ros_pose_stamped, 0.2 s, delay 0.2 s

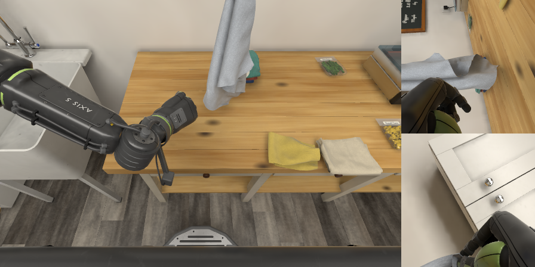R 570 -80 1362, 76 -12 -63, 62 43 66, 0, tips 15 38 126, 17 51 125, 6 45 63, -10 43 56, -22 42 51. L 452 65 1021, 76 28 -59, -41 90 -11, 23, tips 15 -20 124, 15 -74 125, 6 -44 74, -10 -40 66, -21 -39 59. Base. Head 0 56. Camera 107 0 1426, 55 0 -83, 0 -100 0
right_pose: {position: {x: 0.5701, y: -0.0803, z: 1.3622}, orientation: {x: 0.501, y: 0.752, z: 0.178, w: 0.389}}
right_gripper: {position: 0.0000}
right_thumb: {thumb_x: 0.0149, thumb_y: 0.0381, thumb_z: 0.1257}
right_index: {index_x: 0.0167, index_y: 0.0506, index_z: 0.1254}
right_middle: {middle_x: 0.0064, middle_y: 0.0453, middle_z: 0.0626}
right_ring: {ring_x: -0.0099, ring_y: 0.0429, ring_z: 0.0557}
right_little: {little_x: -0.0218, little_y: 0.0416, little_z: 0.0505}
left_pose: {position: {x: 0.4516, y: 0.0650, z: 1.0211}, orientation: {x: -0.213, y: 0.866, z: 0.049, w: 0.449}}
left_gripper: {position: 0.0234}
left_thumb: {thumb_x: 0.0150, thumb_y: -0.0204, thumb_z: 0.1245}
left_index: {index_x: 0.0150, index_y: -0.0738, index_z: 0.1252}
left_middle: {middle_x: 0.0063, middle_y: -0.0438, middle_z: 0.0745}
left_ring: {ring_x: -0.0099, ring_y: -0.0401, ring_z: 0.0662}
left_little: {little_x: -0.0210, little_y: -0.0394, little_z: 0.0594}
base: {forward: 0.0000, left: 0.0000, turn_left: 0.000}
head: {pan: -0.001, tilt: 0.977}

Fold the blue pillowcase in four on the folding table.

right_pose: {position: {x: 0.5752, y: -0.0839, z: 1.3631}, orientation: {x: 0.591, y: 0.686, z: 0.185, w: 0.381}}
right_thumb: {thumb_x: 0.0168, thumb_y: 0.0602, thumb_z: 0.1177}
right_index: {index_x: 0.0205, index_y: 0.0320, index_z: 0.1178}
right_middle: {middle_x: 0.0064, middle_y: 0.0451, middle_z: 0.0628}
right_ring: {ring_x: -0.0100, ring_y: 0.0431, ring_z: 0.0556}
right_little: {little_x: -0.0214, little_y: 0.0416, little_z: 0.0505}
left_pose: {position: {x: 0.4452, y: 0.0450, z: 1.0243}, orientation: {x: -0.196, y: 0.854, z: 0.059, w: 0.479}}
left_thumb: {thumb_x: 0.0148, thumb_y: -0.0202, thumb_z: 0.1245}
left_index: {index_x: 0.0148, index_y: -0.0737, index_z: 0.1253}
left_middle: {middle_x: 0.0063, middle_y: -0.0432, middle_z: 0.0741}
left_ring: {ring_x: -0.0101, ring_y: -0.0400, ring_z: 0.0654}
left_little: {little_x: -0.0207, little_y: -0.0394, little_z: 0.0596}
head: {pan: 0.000, tilt: 0.977}
